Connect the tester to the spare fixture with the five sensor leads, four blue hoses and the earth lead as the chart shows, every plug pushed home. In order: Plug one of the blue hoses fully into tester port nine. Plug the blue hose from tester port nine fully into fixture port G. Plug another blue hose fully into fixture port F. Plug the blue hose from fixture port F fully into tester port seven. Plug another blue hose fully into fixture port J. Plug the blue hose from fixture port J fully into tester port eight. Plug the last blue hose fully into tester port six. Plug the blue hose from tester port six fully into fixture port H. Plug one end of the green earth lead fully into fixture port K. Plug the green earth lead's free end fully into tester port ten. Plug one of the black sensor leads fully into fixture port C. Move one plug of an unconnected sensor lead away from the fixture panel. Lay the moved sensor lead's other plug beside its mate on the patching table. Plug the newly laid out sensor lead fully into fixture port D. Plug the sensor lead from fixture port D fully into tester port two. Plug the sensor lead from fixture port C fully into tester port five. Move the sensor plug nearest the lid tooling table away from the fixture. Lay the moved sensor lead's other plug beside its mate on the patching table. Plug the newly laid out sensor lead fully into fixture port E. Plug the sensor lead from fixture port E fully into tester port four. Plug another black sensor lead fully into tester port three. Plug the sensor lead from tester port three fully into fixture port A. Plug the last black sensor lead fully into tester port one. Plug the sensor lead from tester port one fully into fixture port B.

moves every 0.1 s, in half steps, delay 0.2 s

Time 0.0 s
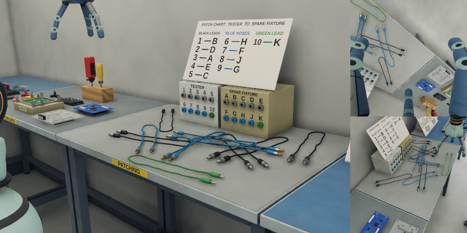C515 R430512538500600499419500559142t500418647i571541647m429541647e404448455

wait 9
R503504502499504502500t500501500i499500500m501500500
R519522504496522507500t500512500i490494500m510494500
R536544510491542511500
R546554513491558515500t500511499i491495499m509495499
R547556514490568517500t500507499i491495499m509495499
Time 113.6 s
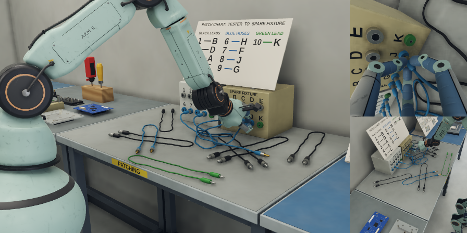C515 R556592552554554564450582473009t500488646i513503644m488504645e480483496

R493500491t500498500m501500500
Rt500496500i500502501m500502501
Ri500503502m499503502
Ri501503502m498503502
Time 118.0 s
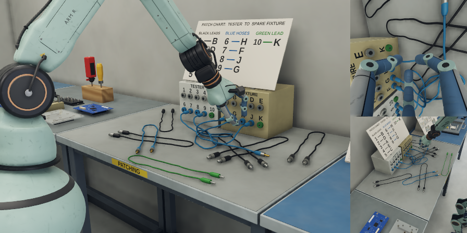C515 R546581535552582523416555494027t500479647i519511647m482510647e462465493

R496500481483552495500
R497504480480552490500
R499508480481550484500
R501514481483548478500
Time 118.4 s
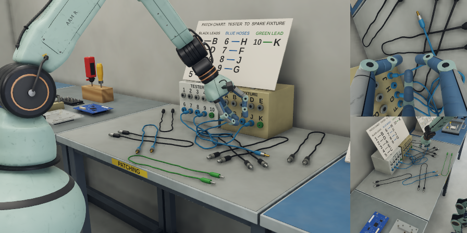C515 R546581530555583494419555518027t500479647i519511647m482510647e460467498

R504520480482544474500
R507526481482540469500
R513530484486530475500
R517534485492514486500
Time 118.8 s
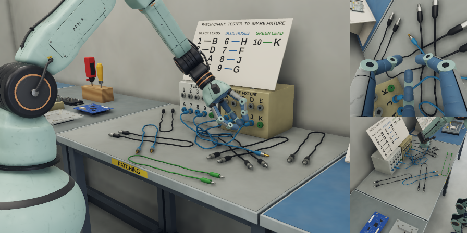C515 R546583524559572463438570536027t500479647i519511647m482510647e464475507

R513526488498504495500
hold
R500502500
hold
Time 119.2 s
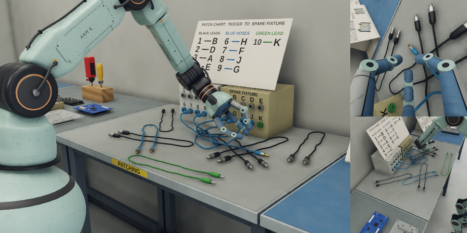C515 R549589520561562450453579539027t500479647i519511647m482510647e468485513

Rt500501500i498499500m501499500
R507506492t500503499i496497498m504498498
R521514480t500508497i489493495m511494495
R532522472t500503499i495497498m505497498
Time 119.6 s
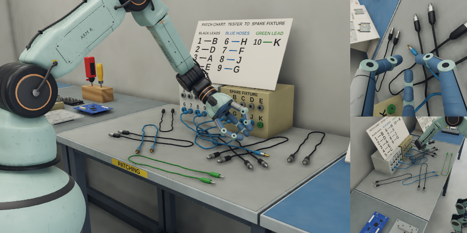C515 R549589520561561450453579539026t500479646i519511647m482510647e469485513

R536528469t500507497i491495496m508495496
R532530474t500496502i505503503m494503503
R522530481
R513530490
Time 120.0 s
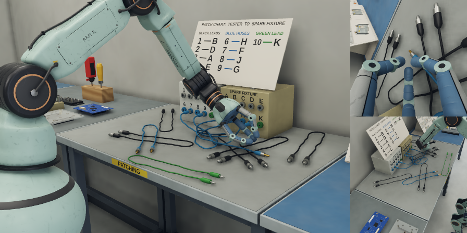C515 R555594515561562450453579539011t500485645i511506644m489506643e473488511

R504530495
R501522498
Ri501501500
hold
